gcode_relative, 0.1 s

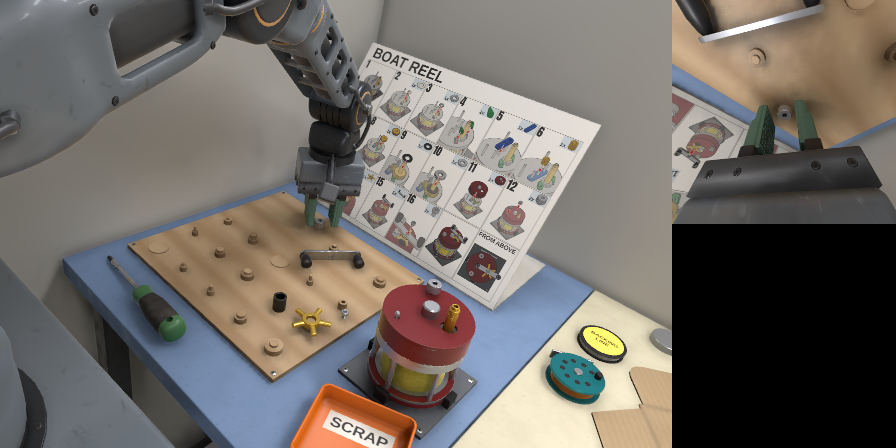R 632 159 26, 0 1 -100, -77 64 0, 28. Base. Camera 58 -277 455, 70 49 -52, 64 -75 15

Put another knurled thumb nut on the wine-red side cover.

G91 G1 X0.1 Y0.1 Z-2.6
